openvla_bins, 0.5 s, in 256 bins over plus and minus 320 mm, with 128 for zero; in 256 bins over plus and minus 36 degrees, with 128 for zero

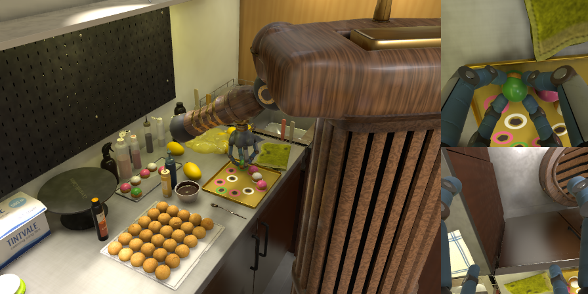R 709 -21 1607, 0 86 51, -100 5 -7, 195, tips 0 -110 179, 109 0 179, 0 109 179, -109 0 179. L 113 74 1828, 6 88 47, 98 -14 13, 37, tips 0 28 179, 29 0 179, 0 -28 179, -31 0 178. Base. Camera 1035, 0 -86 -51

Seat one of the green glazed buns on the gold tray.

128 128 128 128 128 128 255 128 128 128 128 128 128 128 128 128 128 128 128 128 131 129 128 128 128 29 128 128 128 128 128 128 128 128 128 128 128 128 128 128 128
